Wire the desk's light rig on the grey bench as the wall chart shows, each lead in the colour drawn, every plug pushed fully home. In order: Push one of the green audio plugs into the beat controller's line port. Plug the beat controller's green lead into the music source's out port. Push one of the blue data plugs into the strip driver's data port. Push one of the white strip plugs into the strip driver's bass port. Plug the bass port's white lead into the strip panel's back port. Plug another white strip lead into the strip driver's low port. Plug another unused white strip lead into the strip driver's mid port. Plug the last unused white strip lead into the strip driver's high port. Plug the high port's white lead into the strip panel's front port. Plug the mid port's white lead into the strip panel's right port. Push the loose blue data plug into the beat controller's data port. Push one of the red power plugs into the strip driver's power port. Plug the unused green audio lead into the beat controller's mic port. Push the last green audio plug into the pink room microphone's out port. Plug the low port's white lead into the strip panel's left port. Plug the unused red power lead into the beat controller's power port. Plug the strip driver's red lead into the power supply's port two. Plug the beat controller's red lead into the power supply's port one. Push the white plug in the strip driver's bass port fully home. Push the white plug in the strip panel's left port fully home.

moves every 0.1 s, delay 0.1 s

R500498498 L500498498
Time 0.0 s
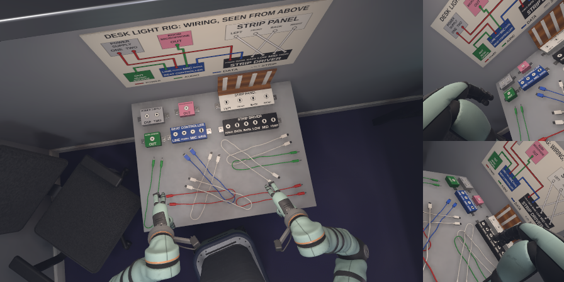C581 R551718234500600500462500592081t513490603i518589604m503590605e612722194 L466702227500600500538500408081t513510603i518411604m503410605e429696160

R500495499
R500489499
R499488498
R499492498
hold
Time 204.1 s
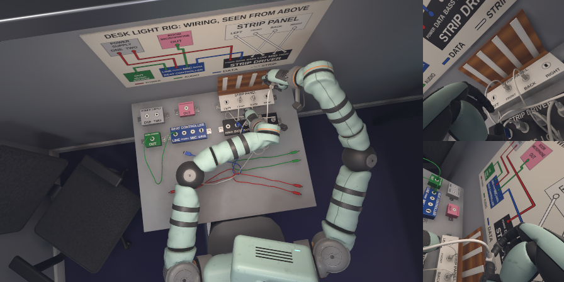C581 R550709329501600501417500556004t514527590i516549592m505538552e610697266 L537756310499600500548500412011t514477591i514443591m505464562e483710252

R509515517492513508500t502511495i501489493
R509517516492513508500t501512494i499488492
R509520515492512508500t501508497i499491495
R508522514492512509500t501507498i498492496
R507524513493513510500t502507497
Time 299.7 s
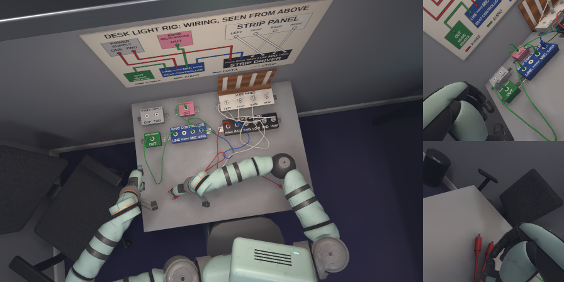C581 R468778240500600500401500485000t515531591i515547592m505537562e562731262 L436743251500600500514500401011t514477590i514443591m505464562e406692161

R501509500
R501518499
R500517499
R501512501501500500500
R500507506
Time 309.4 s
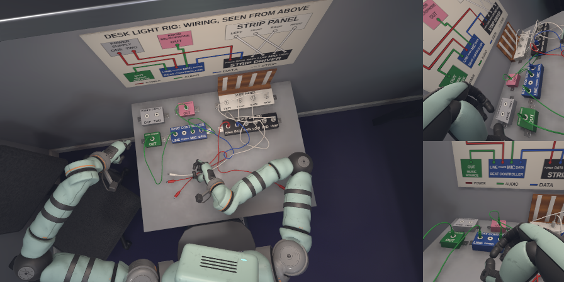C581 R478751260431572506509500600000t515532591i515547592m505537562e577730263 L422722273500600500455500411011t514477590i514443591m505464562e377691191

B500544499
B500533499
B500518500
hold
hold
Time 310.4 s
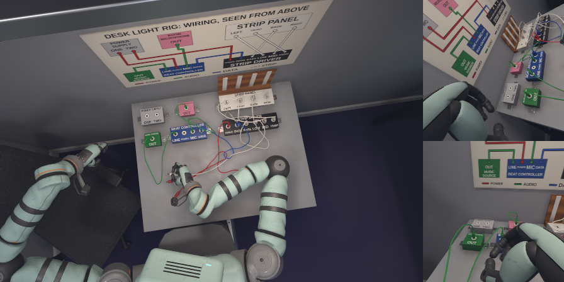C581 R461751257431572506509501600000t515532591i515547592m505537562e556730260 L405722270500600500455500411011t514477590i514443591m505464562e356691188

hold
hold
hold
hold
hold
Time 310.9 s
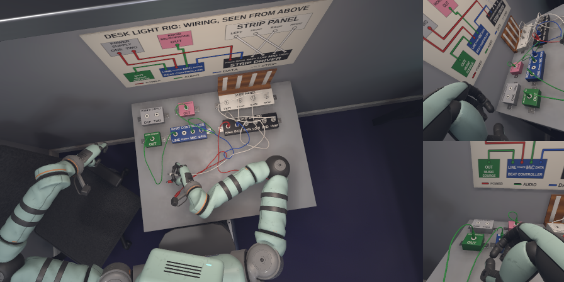C581 R461751257431572506509501600000t515532591i515547592m505537562e557730260 L406722270500600500455500411011t514477590i514443591m505464562e356691188

hold
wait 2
R500509499t499495500i499505500e501517496
R500520498t499492500i499508500e502535491
R500530499501500500500e503551483
R499538499e505559475
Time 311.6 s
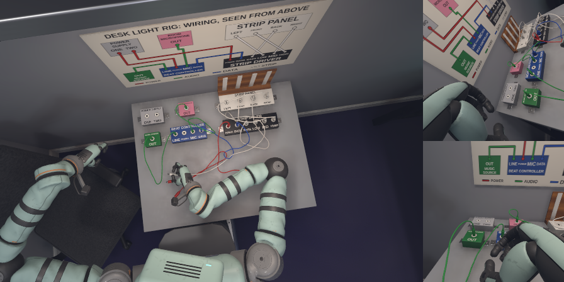C581 R461756257431572506509501600003t514528591i515551592m505537562e557738258 L405722270500600500455500411011t514477590i514443591m505464562e356691188

R499541498e506558469
R499539498500500501500e507551467
R500531499e506537472
R501521499e505524479
R501510499e503511489
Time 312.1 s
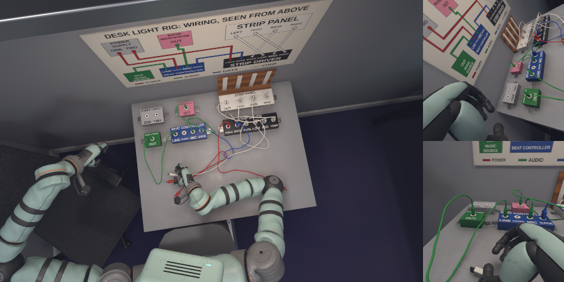C581 R460777257431572506508500600010t514524591i514555592m505537562e559766243 L406722270500600500455500411011t514477590i514443591m505464562e356691188

hold
hold
R501499499
R500500499
R497503500495500501500
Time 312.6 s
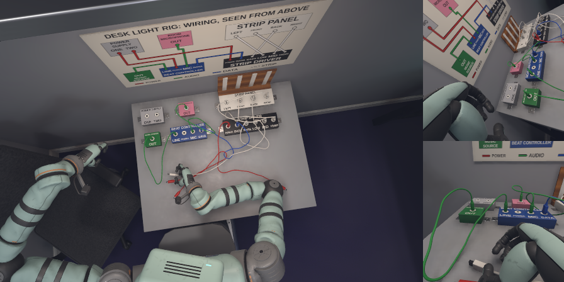C581 R460780257431572506509500600010t514524591i514555592m505537562e560769240 L406722270500600500455500411011t514477590i514443591m505464562e356691188

R494507502490501501500
R494509502488501501500
R496509501488500501500
R498506500493500501500
R500504499
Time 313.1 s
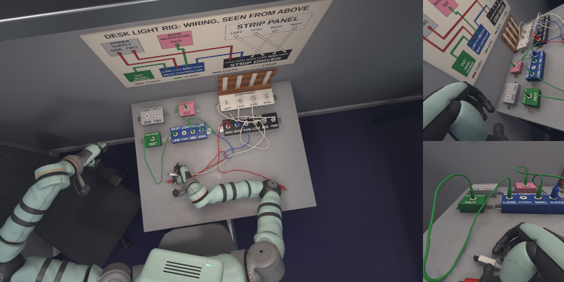C581 R457785258430571493509518598010t514524591i514555592m505537562e558769240 L405722270500600500455500411011t514477590i514443591m505464562e356691188

R501502499
R501501499
hold
hold
hold
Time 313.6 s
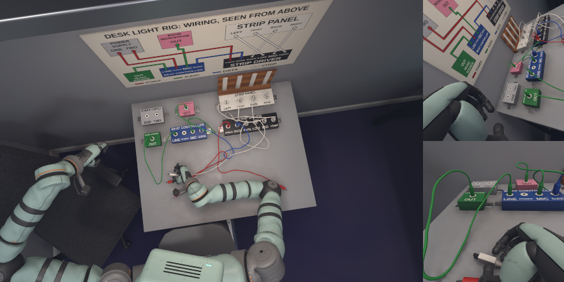C581 R457786258429571493509519598009t514524591i515555592m505537562e558770239 L406722270500600500455500411011t514477590i514443591m505464562e356691188

Rt500503500i500497500
Rt500505500i500495500
hold
Ri500495500
Ri500495500
Rt500501500i500495500
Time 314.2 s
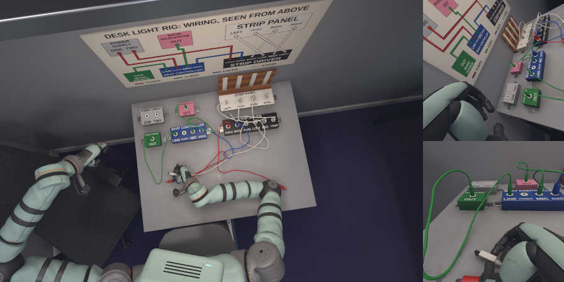C581 R457786257430571493509519598003t514528591i515550592m505537562e558770239 L406722270500600500455500411011t514477590i514443591m505464562e356691188

Rt500498499i500499499
Rt501504498i501495498m500500499
Rt501508496i502492495m500500497
Rt501511495i502490494
Rt501508497i501492496m500500497
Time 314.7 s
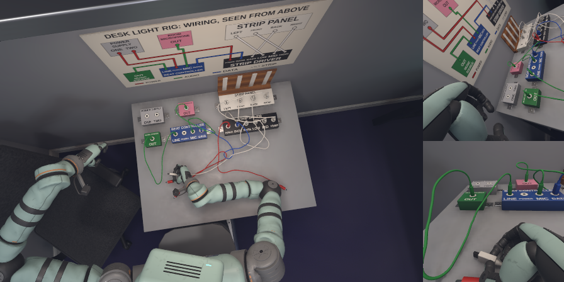C581 R457786257430571493509519598000t515529590i516547591m505537561e558770239 L406722270500600500455500411011t514477590i514443591m505464562e356691188

Rt501506497i501493496m500500497
hold
Rt501505498i501494497m500500497
Rt500504499i499495498
Rm500500498e501495505
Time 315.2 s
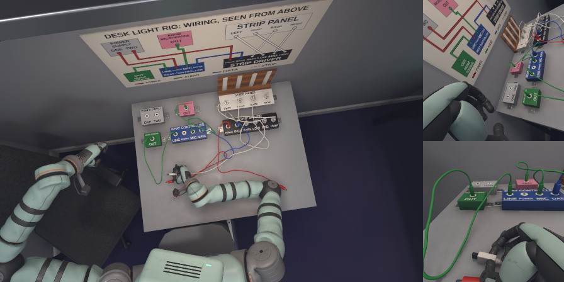C581 R457786257430571493509519598000t515529590i517547592m505537557e558770239 L406722270500600500455500411011t514477590i514443591m505464562e356691188

Rm500500498e503483514
Ri501495497e503473522
Re502467524
Rm500501499e500466523
Re499475516
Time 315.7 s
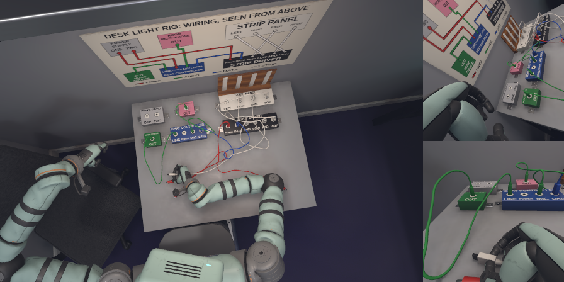C581 R457786257429570494509518598000t514529590i515547592m505537554e559760247 L406722270500600500455500411011t514477590i514443591m505464562e356691188

hold
hold
R501495499505500500500e499507496
R501492498510500499500t501506497i501494496e498516491
R501490498512500499500t501507497e498519488
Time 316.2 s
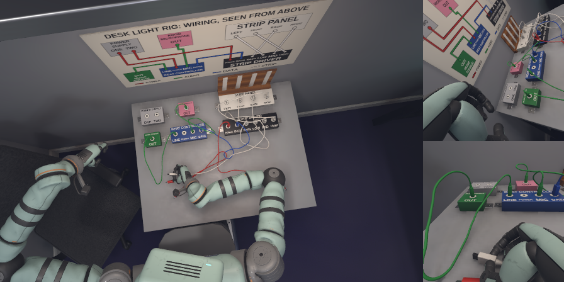C581 R457786258430571495509516598001t514529590i515546592m505538553e558755250 L406722270500600500455500411011t514477590i514443591m505464562e356691188

R501488498511499499500t501508496i502492495e499517488
R504478502507496497500t501510495i502491494e501507495
R508468507502492493500t501508496i502492495m500500499e504488508
R509467511500489490500t501506497i500493496e507469518
R509470514501487489500t501507497
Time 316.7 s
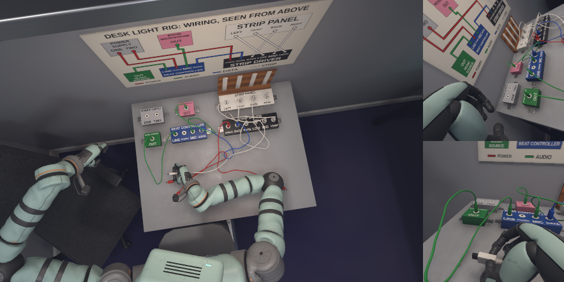C581 R459776259434576501503501600000t514530590i518546592m505538553e559759248 L406722270500600500455500411011t514477590i514443591m505464562e356691188

R511473516501486488500t501508496i500491495
R512475517501486488500t502510495i502490494
R512476518502486488500t501508496i500491495
R511479517503487489500t501507497i499493496
R507486511502492494500t501507497i501494496
